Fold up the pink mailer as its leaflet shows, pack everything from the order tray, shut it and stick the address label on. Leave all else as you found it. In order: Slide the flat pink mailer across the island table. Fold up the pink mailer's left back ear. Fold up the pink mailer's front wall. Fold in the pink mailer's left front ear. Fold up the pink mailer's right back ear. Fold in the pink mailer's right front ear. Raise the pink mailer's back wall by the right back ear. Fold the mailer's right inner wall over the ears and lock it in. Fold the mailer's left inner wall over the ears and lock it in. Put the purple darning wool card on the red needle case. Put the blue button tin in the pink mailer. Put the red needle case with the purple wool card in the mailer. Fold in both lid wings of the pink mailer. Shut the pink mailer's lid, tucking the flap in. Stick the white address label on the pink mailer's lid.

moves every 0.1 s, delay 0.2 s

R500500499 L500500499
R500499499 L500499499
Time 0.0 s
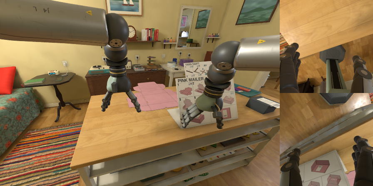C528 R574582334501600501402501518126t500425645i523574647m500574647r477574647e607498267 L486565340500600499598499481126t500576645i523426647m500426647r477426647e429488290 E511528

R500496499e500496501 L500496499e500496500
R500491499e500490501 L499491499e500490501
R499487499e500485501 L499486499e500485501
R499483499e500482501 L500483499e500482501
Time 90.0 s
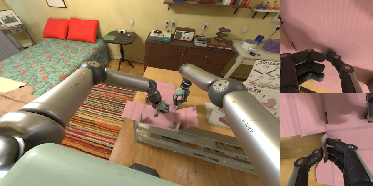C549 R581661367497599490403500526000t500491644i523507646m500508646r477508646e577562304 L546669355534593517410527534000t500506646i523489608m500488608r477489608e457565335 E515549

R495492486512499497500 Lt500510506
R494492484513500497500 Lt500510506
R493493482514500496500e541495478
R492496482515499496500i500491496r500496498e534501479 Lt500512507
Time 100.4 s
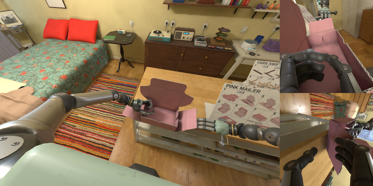C549 R598655318427557537439421501043t500469645i523530647m500530646r477530647e649563230 L527657344592522469464527411000t500500645i523489608m500488608r477489608e417594316 E515549

R474492509492500501500t500495500i500505500m500506500r500505500
R475495508492500501500t500498500i500503500m500504501r500503500e497498520 Lt500501500
R474498508492500501500t500495500i500505500m500506500r500506500
R475499509493500500500t500497500i500502500m500503500r500503500
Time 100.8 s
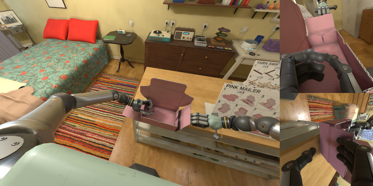C549 R588651321426560530440421511051t500465645i523534647m500533646r477533646e648562235 L527657344592522469464527411000t500500645i523489608m500488608r477489608e417594316 E515549

R478501509495500497500t500497500i500502500m500503500 Lr500501500
R482503510497500493500r500501500
R483505511497500491500i500501500
R481509512497500489500t500502500i500498500m500498500r500498500
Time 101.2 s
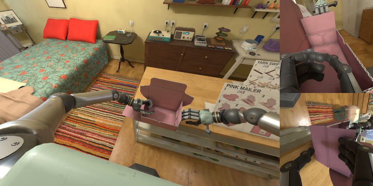C549 R577649325426563524440423520058t500461645i523537647m500538646r477537646e646562244 L527657344592523469464527411000t500501645i523489608m500488608r477489608e416594316 E515549

R480513513496500488500t500505500 Lt500499500
R481516511495500484500t500512498i500494499m500494499r500494499
R485515507492500476500t500522495i500489498m500488498r500488498
R490514503491500472500t500522494i500488498m500487498r500487498
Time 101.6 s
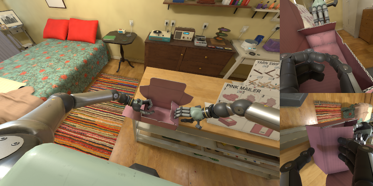C549 R569654331439577519427436524055t500463645i523535646m500536646r477536646e641561259 L527657344592522469464527411000t500500645i523489608m500488608r477489608e416594316 E515549

R493514501492500473500t500520495i500488499m500489499r500488499e468486547
R495515500493500478500t500511498i500494500m500494500r500493500 Lt500501500
R498516500495500484500t500506500i500494500m500494500r500493500
R498517499495500487500
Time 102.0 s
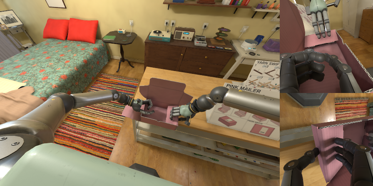C549 R567659332468594510410466529032t500477642i523526645m500527645r477528645e632557273 L527657344592523469464526411000t500499645i523489608m500488608r477489608e416594316 E515549

R498518498495500486500t500507499i500493499m500494499r500493499 Lr500500499
R498517498495500485500t500509498i500493499m500494499r500493499
R498515499495500486500t500510498m500494499r500493499
R498512499497500490500t500511497
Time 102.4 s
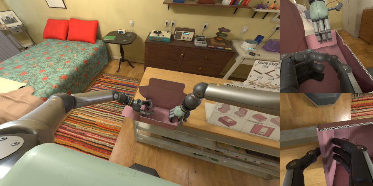C549 R567665332490599503405490530024t500480642i523521645m500522645r477522645e620557285 L527657344592523469464526411000t500500645i523489608m500488608r477489608e417594316 E515549

R499508499499500496500t500512497i500495500m500495500r500494499
R500506498500500500500t500513496i500495499 Lr500500501
R501505498501500504500t500513496i500495499m500495499r500494499
R501504498501500507500t500513496i500495499m500495499r500494499
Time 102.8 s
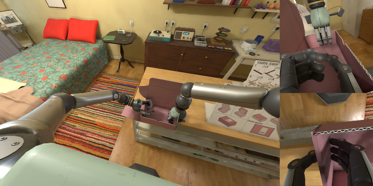C549 R568668332505600499405505531014t500484642i523515644m500516644r477516644e611558292 L527657344592523469464526411000t500500645i523489608m500488608r477489608e417594316 E515549

R500503498502500509500t500512496i500494499m500494499r500494499
R500502499503500510500t500512496i500494499m500494499r500493499
R500502499503500510500t500513495i500493498m500493498r500492498
R500501499503500509500t500514495i500492498m500492498r500491497
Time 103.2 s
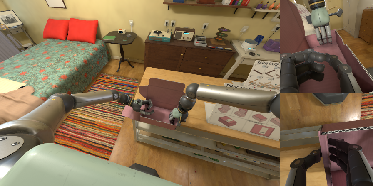C549 R569669331497600501405497531005t500489641i523511644m500512644r477513644e617559288 L527657344592523469464526411000t500500645i523489608m500488608r477489608e417594316 E515549

R501501498502500508500t500515494i500491497m500491497r500490496e513500488
R501501499502500507500t500516493i500490496m500490496r500489495
R501501499502500506500t500516492i500488495m500489495r500487495
R501501499502500504500t500517492i500487495m500488495r500486495
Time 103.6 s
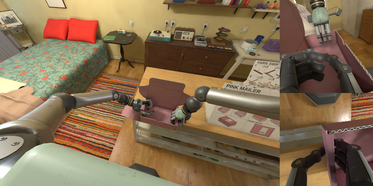C549 R569668331485599505406484531003t500491641i523511645m500512645r477513645e624559281 L527657344592523469464526411000t500500645i523489608m500488608r477489608e417594316 E515549

hold
Rt500518491i500486494m500487494r500485493
hold
Rt500519490i500485493m500485494r500484493
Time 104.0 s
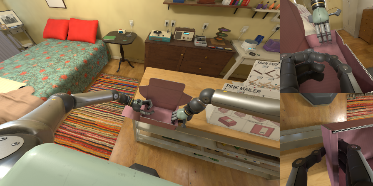C549 R570668331479597507407478530003t500491641i523511646m500512646r477513646e627560278 L527657344592523469464526411000t500500645i523489608m500488608r477489608e417594316 E515549

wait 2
R500500499489499514500t500517492m500486494r500485493
R500499499480499526500t500514493i500487494m500488494r500486493 Lr500500499
R500498500481501525500t500513495i500488495m500489495r500488495 Lt500501501
R499498500486503519500t500512495m500490495r500490496
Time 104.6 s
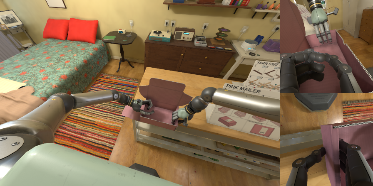C549 R570668330461592493412466533003t500491642i523512646m500512646r477512645e626562279 L527657344592522469464526411000t500500645i523489608m500488608r477489608e417594316 E515549

R499499499487504516500t500511495i500488494
R499500499488505515500i500489495m500491496r500491497
R499503499491504510500t500514494i500491495m500493497r500493498
R499508499i500494497m500496498r500494499 Lr500500501
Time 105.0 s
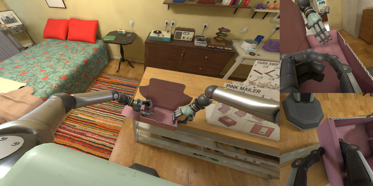C549 R569667330441578479423453544007t500485644i523510646m500510645r477511644e621567282 L527657344592522469464526411000t500501646i523489608m500488608r477489608e417594316 E515549

R497512499m500497498 Lt500500499
R496514499t500519492m500495498r500492498
R496516499496503504500
R496517499
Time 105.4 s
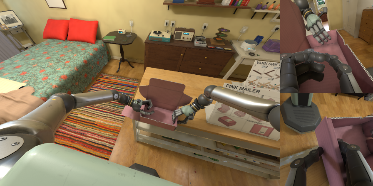C549 R569668331440577478424453544007t500485644i523510646m500510645r477514645e620568284 L527657345592522469464527411000t500500645i523489608m500488608r477489608e417594317 E515549

R496517499
hold
hold
R496519499
R497521499 Lt500501501r500501499
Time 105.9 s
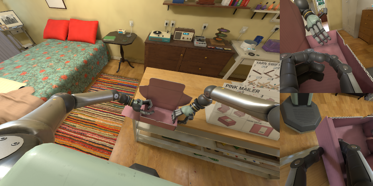C549 R569668332440577479424453544006t500486643i523511645m500510645r477516645e620569285 L527657345592522469463527411000t500500645i523489608m500488608r477489609e418594318 E515549

R500502502500500500500 L500502502500500500500
hold
Rt500516493r500492499
Rr500493498
hold
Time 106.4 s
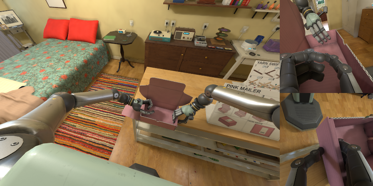C549 R569667331442579479422454542006t500487643i523512646m500511645r477512644e620567283 L527657345592523468463526411000t500500645i523489608m500488608r477489608e417593317 E515549

hold
R498506496496503504500t500515494m500495498r500494499 L500503498
R496508495494504506500t500513495i500494498m500496498r500495500 L500504498
R496510495t500511496i500495498m500497499r500495500
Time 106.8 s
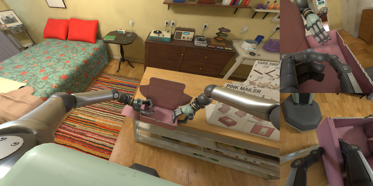C549 R569667331442578479422453542006t500487643i523512646m500511646r477512644e620567283 L527657345592523468463527411000t500501645i523489608m500488608r477489608e417594317 E515549

R496513495t500510496i500496498m500498499
R496514495r500493499 Lr500500501
R497515494t500509497m500499499 Lt500499499
R497516494i500497499
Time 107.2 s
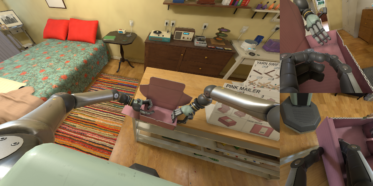C549 R568668332439577479424452544007t500486643i523512646m500511645r477517646e619569284 L527657345592523468463527411000t500500645i523489608m500488608r477489608e418594317 E515549

Rt500508498
hold
Rr500491498
hold
Lr500500499
R496515495t500509497i500496498m500498499r500490498 Lt500501501
R496515496t500512496i500494498m500496499r500488498
R495516497495502503500t500513496r500487498
